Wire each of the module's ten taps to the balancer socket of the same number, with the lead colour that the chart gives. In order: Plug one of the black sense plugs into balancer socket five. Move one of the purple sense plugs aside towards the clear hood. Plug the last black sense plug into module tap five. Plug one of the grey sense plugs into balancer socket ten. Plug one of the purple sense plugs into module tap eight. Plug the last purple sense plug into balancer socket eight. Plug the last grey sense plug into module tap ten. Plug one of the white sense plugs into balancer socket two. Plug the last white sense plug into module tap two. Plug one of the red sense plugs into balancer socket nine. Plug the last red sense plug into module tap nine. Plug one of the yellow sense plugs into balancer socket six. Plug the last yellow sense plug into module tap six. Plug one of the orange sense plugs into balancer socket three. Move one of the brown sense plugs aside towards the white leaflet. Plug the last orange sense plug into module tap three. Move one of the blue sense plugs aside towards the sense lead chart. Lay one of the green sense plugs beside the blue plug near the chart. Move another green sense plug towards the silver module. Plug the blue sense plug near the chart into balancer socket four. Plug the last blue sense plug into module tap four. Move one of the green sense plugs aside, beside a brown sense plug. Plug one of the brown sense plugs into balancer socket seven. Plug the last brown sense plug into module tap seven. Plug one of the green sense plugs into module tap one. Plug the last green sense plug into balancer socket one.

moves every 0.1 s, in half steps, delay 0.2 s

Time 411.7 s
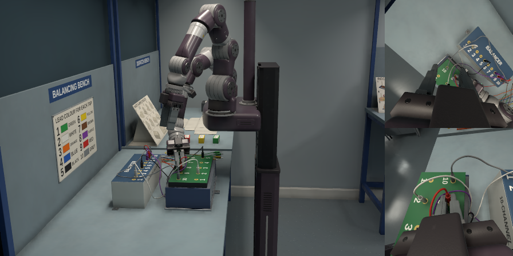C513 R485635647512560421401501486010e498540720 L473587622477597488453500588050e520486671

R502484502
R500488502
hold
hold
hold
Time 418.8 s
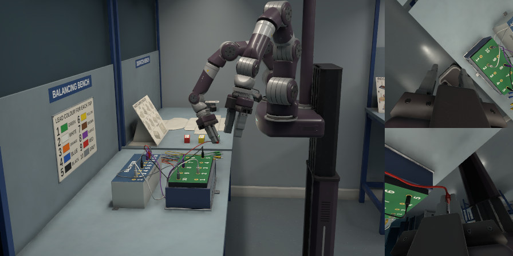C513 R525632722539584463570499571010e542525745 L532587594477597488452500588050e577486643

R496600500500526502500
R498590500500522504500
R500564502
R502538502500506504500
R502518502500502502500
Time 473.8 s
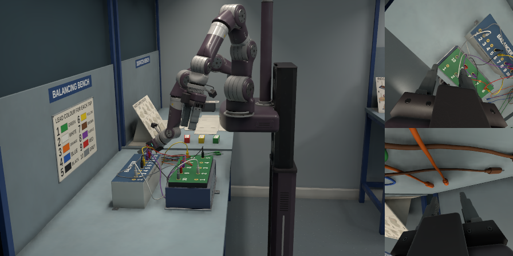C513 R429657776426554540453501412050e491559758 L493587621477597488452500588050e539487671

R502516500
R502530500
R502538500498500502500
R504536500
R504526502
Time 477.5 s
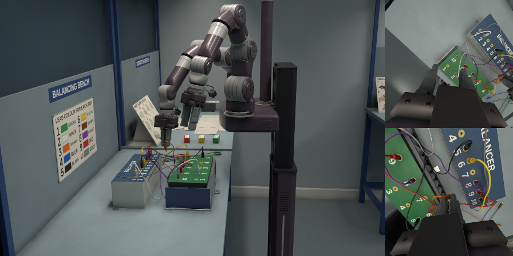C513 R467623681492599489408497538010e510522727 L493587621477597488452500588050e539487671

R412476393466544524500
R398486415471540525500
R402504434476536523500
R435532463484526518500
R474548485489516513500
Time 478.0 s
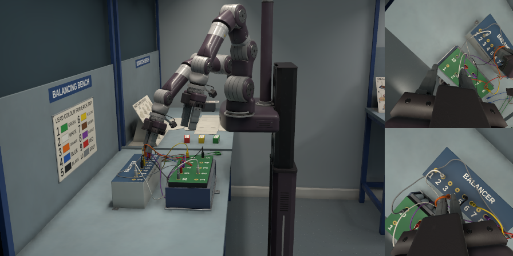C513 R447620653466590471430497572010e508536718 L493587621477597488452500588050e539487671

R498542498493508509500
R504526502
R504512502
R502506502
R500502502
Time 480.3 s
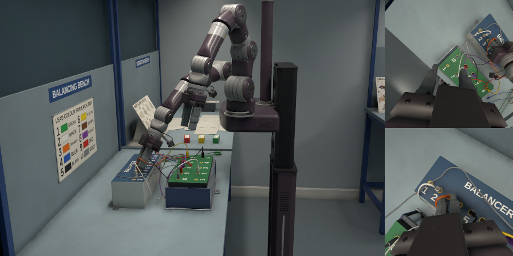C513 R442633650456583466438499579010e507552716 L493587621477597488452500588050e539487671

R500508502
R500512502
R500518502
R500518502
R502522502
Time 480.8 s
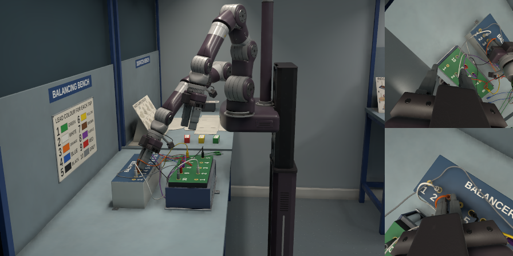C513 R442635650456583466438499579010e507553715 L494587621477597488452500588050e539487671

R502526504
hold
hold
hold
hold
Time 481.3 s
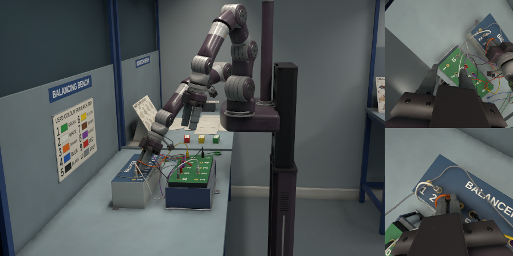C513 R442636649455582465438499579010e507555715 L494587621477597488452500588050e539487671

R502508504
R504498504
R504494504
R504492504
R504490504
hold
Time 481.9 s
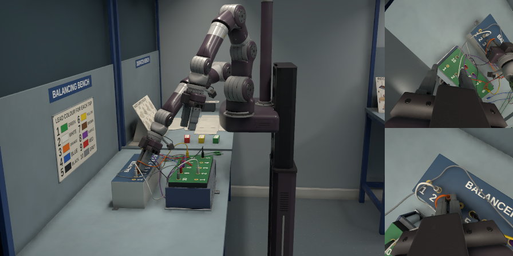C513 R442636649456583466438499579010e507554715 L493588621477597488452500588050e539487671

hold
hold
R504496502
R504502502500500500510
R504504502500500500509
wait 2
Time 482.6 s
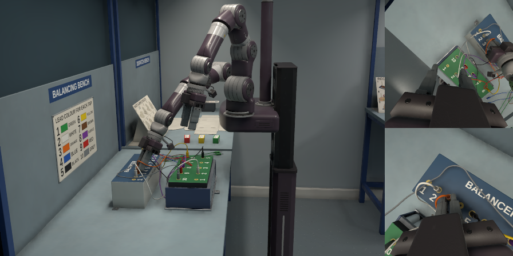C513 R442636649456583466438499579015e507555715 L493587621477597488452500588050e540487671

R502496502
R505488506
R509476509
R522450518
R535420526
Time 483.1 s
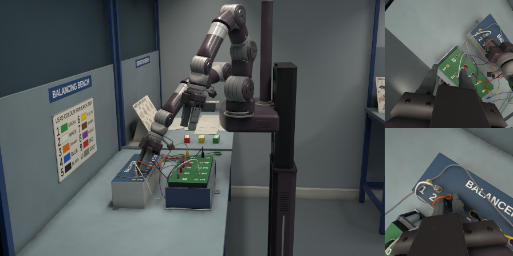C513 R442636650456583466438499579019e507554715 L493587621477597488452500588050e539487671

R542390532500500498500
R539378540497506494500
R518388556492524483500
R493412577487542473500
R471454598482558468500
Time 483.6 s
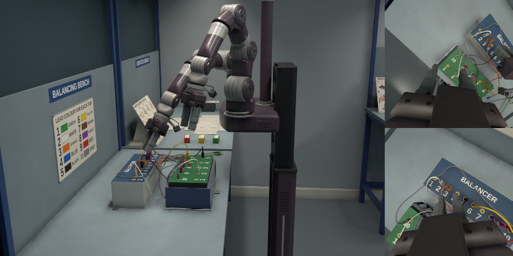C513 R449618655456583466438500579019e512529721 L493587621477597488452500588050e539487671

R458490611480566464500
R455510616478572462500
R458512613476576462503
R462512607474578465500
R467516604472578465508
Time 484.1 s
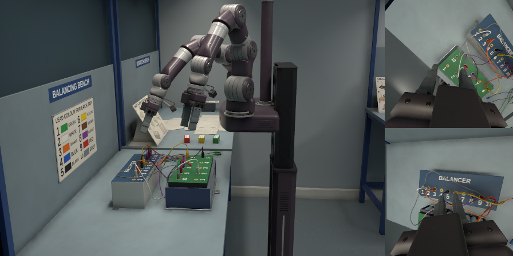C513 R443605680465589471489527596019e508517735 L493587621477597488452500588050e539487671

R471522600468580465500
R472530596468580465505
R474542589466580468500
R477552583464580468508
R480562577462578470500
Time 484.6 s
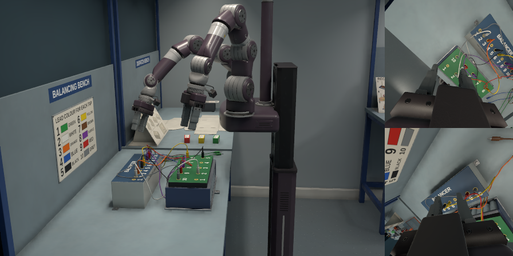C513 R433610706473591468562542567035e500517749 L493587621477597488452500588050e539487671

R482570574462576470507
R482574574463576472500
R482580576463576474500
R481584579463572478500
R481586579464568482500
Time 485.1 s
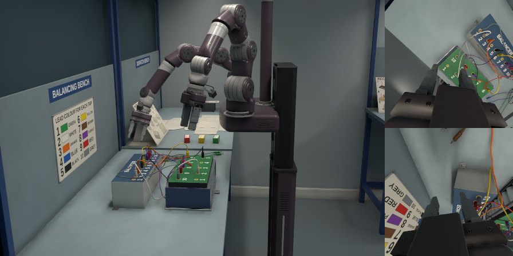C513 R427628726473586457596528495050e491529762 L493587621477597488452500588050e539487671

R482588576468558485500
R485584566477548489500
R491568545485530496500
R496544523494514501500
R501522508
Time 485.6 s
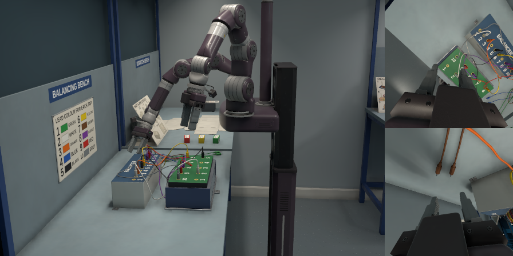C513 R422650746461578451580502440050e486550775 L493587621477597488452500588050e539487671

R502506500
hold
hold
hold
hold
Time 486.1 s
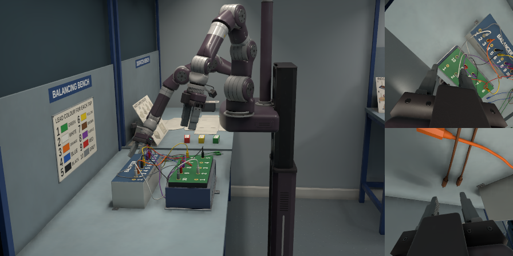C513 R421657749458577451576500435050e486556777 L493587621477597488452500588050e539487671

hold
R502498498
hold
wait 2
R500504504500500500479
R500514504
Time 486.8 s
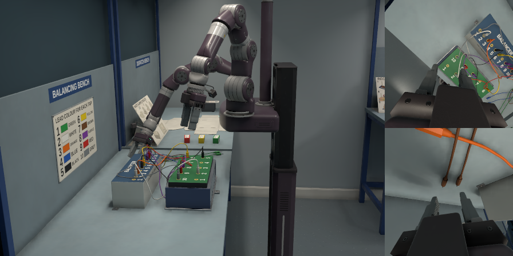C513 R421657748458577451576500435050e486556776 L493587621477597488452500588050e539487671

R500528504
R500536504500502500500
R498532504
R500524502
R502514502
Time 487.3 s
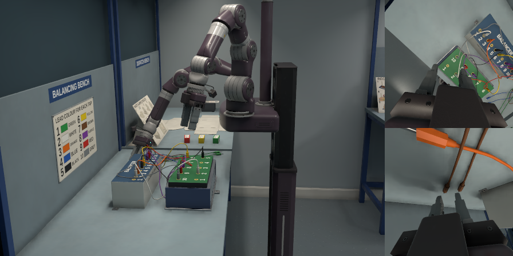C513 R421662749458577451576500435029e485561777 L493587621477597488452500588050e539487671

R502508502
hold
hold
hold
R502498500500500500471
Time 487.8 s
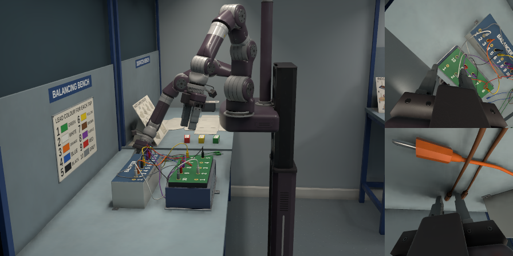C513 R421666749458577452575500434029e485565777 L493587621477597488452500588050e539487671

hold
hold
hold
hold
hold
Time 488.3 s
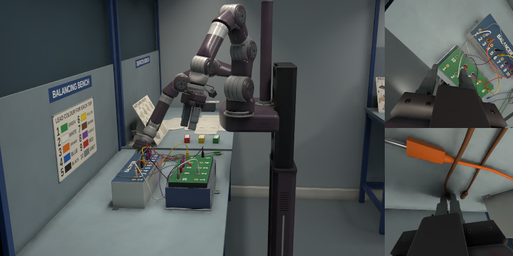C513 R420666749458577452575500434010e485565777 L493587621477597488452500588050e539487671

R504488504500502500500
R507476507498504500500
R511456513498510500500
R514438521500514500500
R516426534500516500500
R511426547500518500500
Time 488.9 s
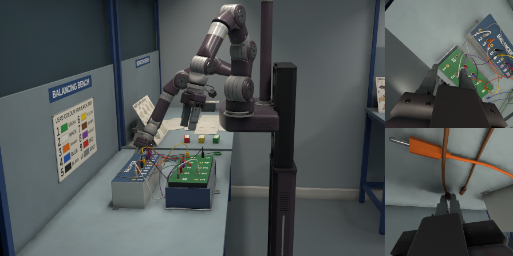C513 R421662750456576453573500431010e486560777 L493587621477597488452500588050e539487671

R501436562500520498500
R490450576500520498500
R479464585500520500500
R476472589500520500500
R476478589500520500500
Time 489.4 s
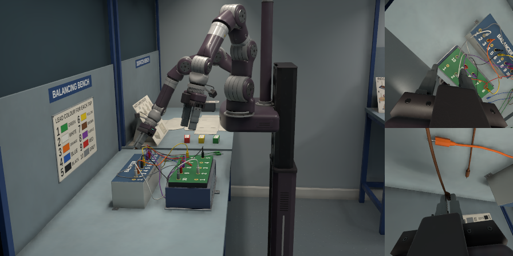C513 R423645763449576461560500420010e491544783 L493587621477597488452500588050e539487671

R476482591502520500500
R480488593502520500500
R484496594500520500500
R486502594500522502500
R488510594502522502500
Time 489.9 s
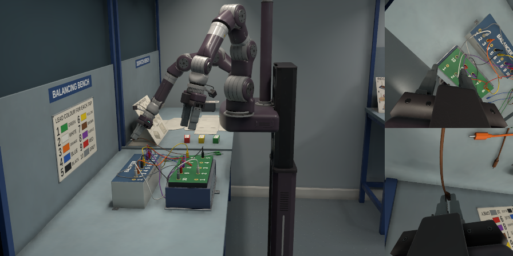C513 R416640787443577470546499411010e491541793 L493587621477597488452500588050e539487671

R490526588502520500500
R489542578500520500500
R488562554500522500500
R487576532502522502500
R487580513502520502500
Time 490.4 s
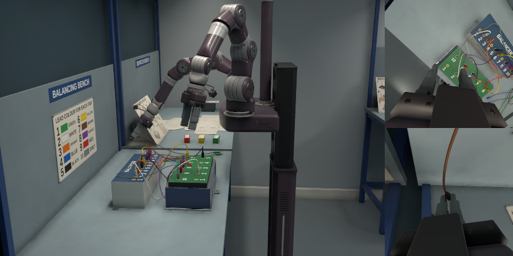C513 R413646810439577481529499404010e490549804 L493587621477597488452500588050e539487671

R490572503502516502500
R494552499502512502500
R498532498500508502512
R500514500
hold
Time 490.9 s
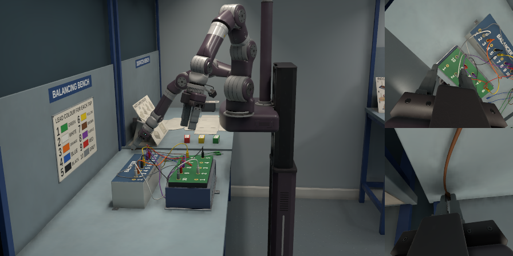C513 R410664814437577491514500401010e489567803 L493587621477597488452500588050e539487671

hold
R502496498
R500488498
R500478500502500500528
R502462500
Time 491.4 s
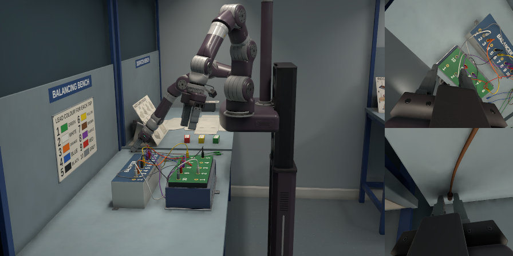C513 R409666814436576492512499401022e489570803 L493587621477597488452500588050e539487671

R504450500
R502454498
R502468498
R502482500
hold
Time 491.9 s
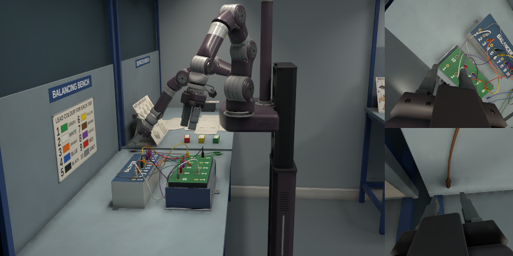C513 R409657814436576492512500401050e489561802 L493587621477597488452500588050e539487671

hold
hold
R507498487504492498500
R513496472507480493500
R521496451519462488500
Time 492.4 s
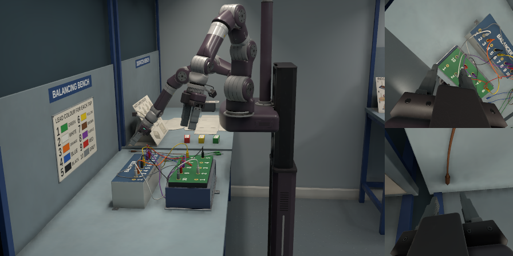C513 R409655814436576492512500401050e489559802 L493587621477597488452500588050e539487671

R529496436528444483500
R537496432536430480500
R539496435540424477500
R536498448542426479500
R534500460542430483500
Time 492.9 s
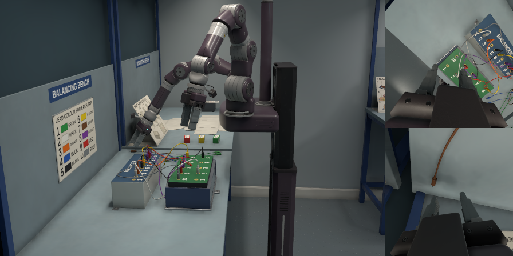C513 R414655802450585486549515414050e486552797 L493587621477597488452500588050e539487671

R529500469541432485500
R523500473539438490500
R507502475539450504500
R489500473532462519500
R479498474519480524500e507506471 Le500498500
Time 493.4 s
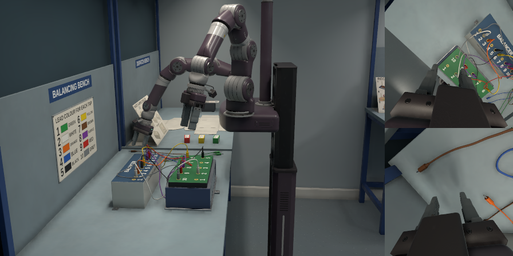C513 R422655791469595496590528468050e482545788 L493587621477597488452500588050e539487671

R484496482507494523500
R487498489500502522500
R487498487496504521500
R487498487496504521500
R487496487496504521500
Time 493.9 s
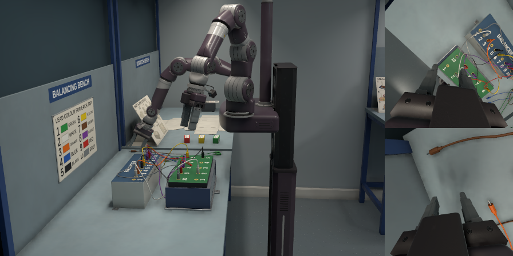C513 R418655786452588504587548488050e482545781 L493587621477597488452500588050e539487671

R482492482495506529500
R470478467487512548500
R467466459474526559500
R476464466458548555500
R488468479445564544500e537538456 Le500498500
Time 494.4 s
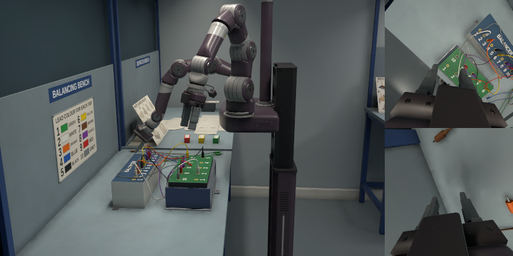C513 R413654782435576503575564482050e482549778 L493587621477597488452500588050e539487671

R499474492440572535500
R510478499439574531500
R519486504441578529500
R527494505443580527500
R537500506446582524500
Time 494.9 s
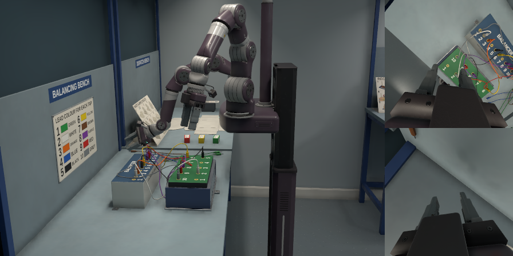C513 R409645775414547520517562424050e488555767 L493587621477597488452500588050e539486671

R549506505450584522500
R562512499456586517500
R570516492459586513500
R575518486465584508500
R578522479470582505500
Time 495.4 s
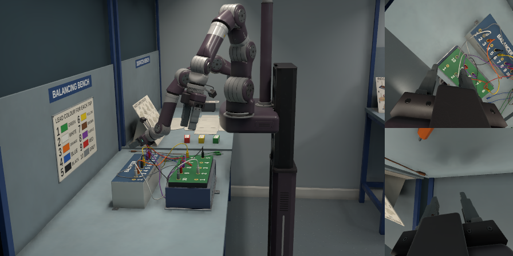C513 R419646776432548555446518418050e490557754 L493587621477597488452500588050e539486671

R578526473476576501500
R567532472480562498500
R542534483488538497500
R521530494494516499500
hold
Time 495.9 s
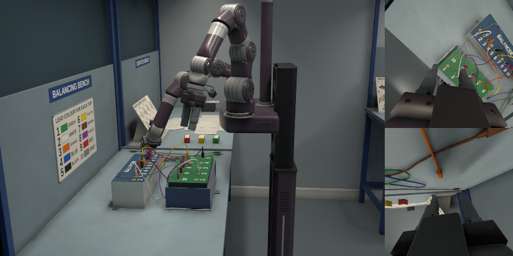C513 R438652771474562574406499467050e490560744 L493587621477597488452500588050e539486671

R502504500
hold
hold
R502506502500500500473
R500516502
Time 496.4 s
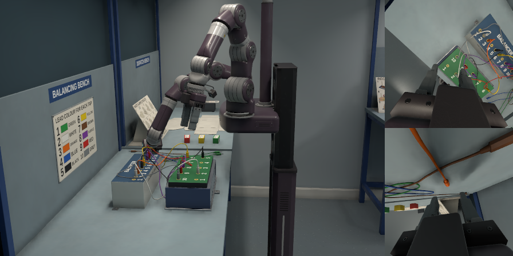C513 R440656770479564574404499474050e490564744 L493587621477597488452500588050e539486671

R498530504500496498500
R498538504
R500536504
R502526502
R502516500
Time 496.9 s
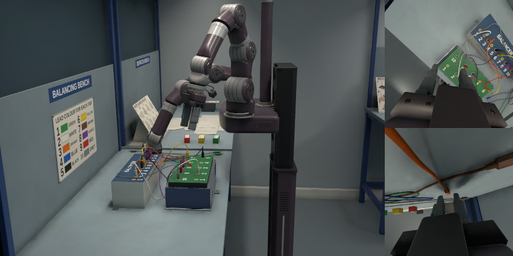C513 R439662770479564574404501472023e489570744 L493587621477597488452500588050e539486671

R502508500
hold
R502504500498498500500
hold
R502504500498498498477
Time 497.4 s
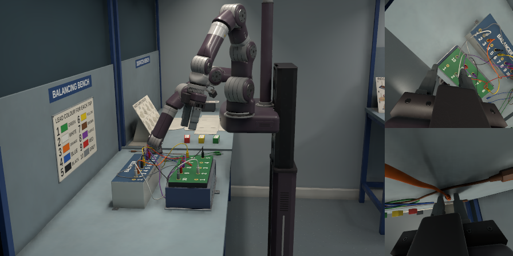C513 R439666770479564574404500472023e490574744 L493587621477597488452500588050e539486670

hold
R504504502500500498500
hold
hold
hold
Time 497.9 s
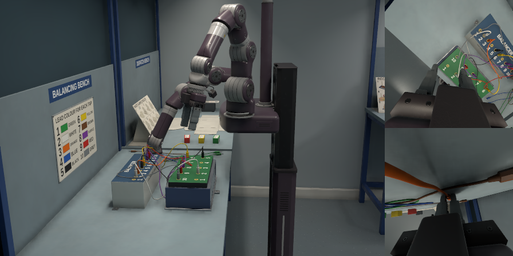C513 R439666770478564574404500472010e490574744 L493587621477597488452500588050e539486670

R504500504
R504490504
R504460504
R502424502
R502388500
R502364502
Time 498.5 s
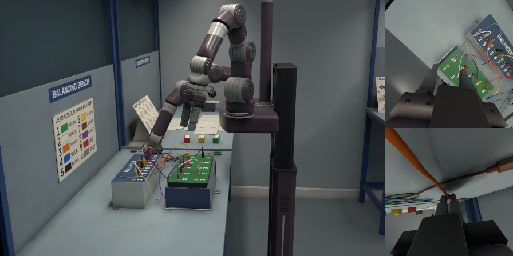C513 R439663770478564573404500471010e490570744 L493588621477597488452500588050e539487671

R502352502
R502352504
R500360504
R500374504
R502406502
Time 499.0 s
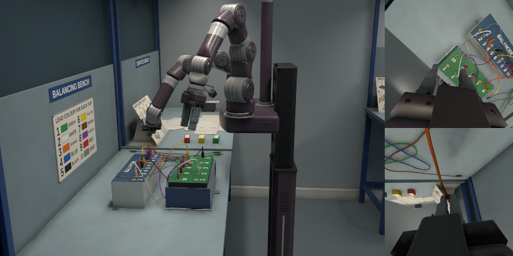C513 R439627770478565573404500471010e493540746 L493587621477597488452500588050e539486671

R502438502
R502470502
R502488504
hold
R502498502
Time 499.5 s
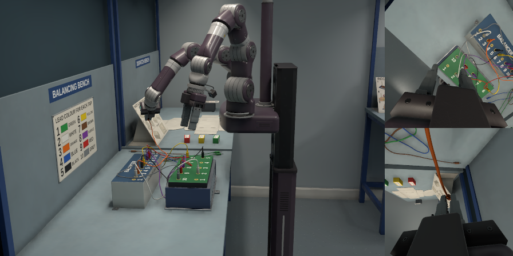C513 R439609770479565573404501472010e498525748 L493587621477597488452500588050e539486670

B499500500
B492500500
B478500500
B462500500
B450501500
B443501500
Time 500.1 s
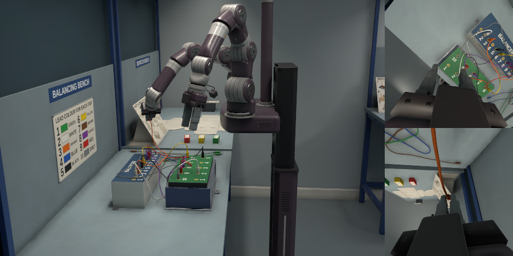C513 R440610770479565573404501472010e502525747 L494588621478597488452500588050e543486670

B441501500
B445501500
B456501500
B470500500
B486500500
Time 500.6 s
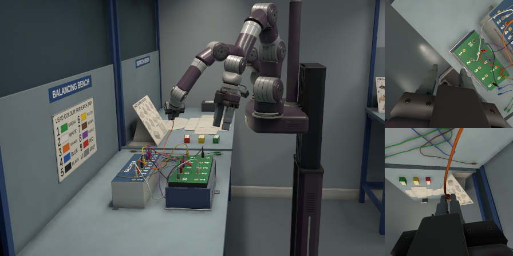C513 R472609766478564574404500472010e529525744 L526587617477597488452500588050e571486667

hold
hold
hold
hold
hold
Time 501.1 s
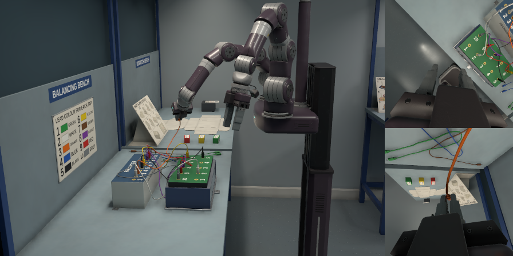C513 R478610765479564573404501472010e537526743 L532588616477597488452500588050e578487665

hold
hold
hold
hold
hold
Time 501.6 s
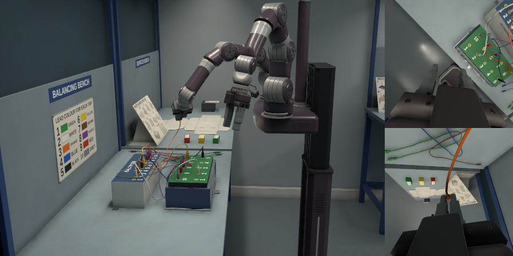C513 R479609765478564573404500471010e537525743 L533587616477597488452500588050e578486666

hold
R501486492500492496500
R495474476501482490500
R488464449504464481500
R481462424507444473500
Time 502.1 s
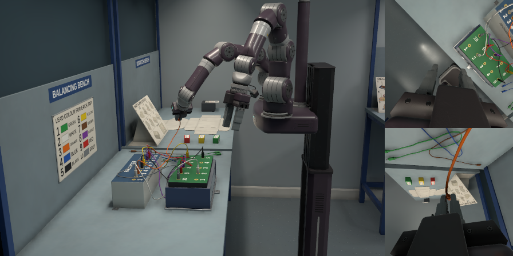C513 R478609764478565573405502470010e537525743 L532587616477597488452500588050e578486666

R477468402512428466500
R476480392516420462500
R478492390520416462500
R480500394522414461500
R482504397526412463500
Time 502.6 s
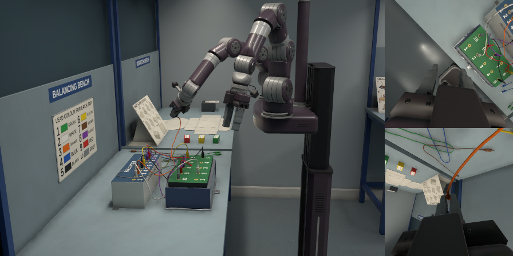C513 R473601744460567563435528429010e543520736 L532587616477597488452500588050e578486666

R485504399530412466500
R489504401535410470500
R491504402537410472500
R495504404541410475500
R497504406544410477500
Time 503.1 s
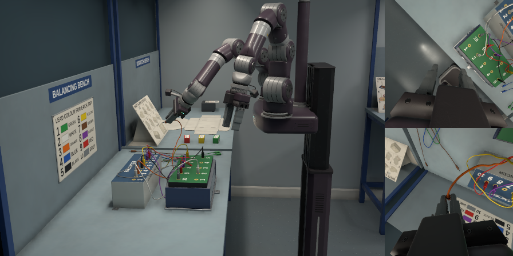C513 R468602716441569542513559420010e546521728 L532587616477597488452500588050e578486666

R502506409546410481500
R506506411547412485500
R514504414549412488500
R525506419551412490500
R544506427551412490500
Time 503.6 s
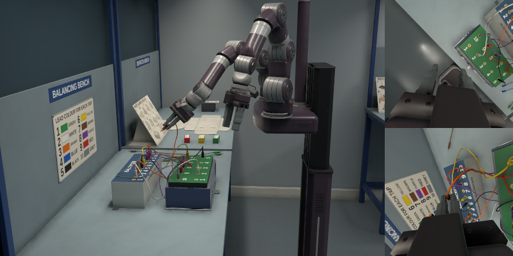C513 R468603692430569518567572484010e549524721 L532587616477597488452500588050e578486666

R560506439553414490500
R573506452555414492500
R580510463556414494500
R585520468556416494500
R585530470554416496500
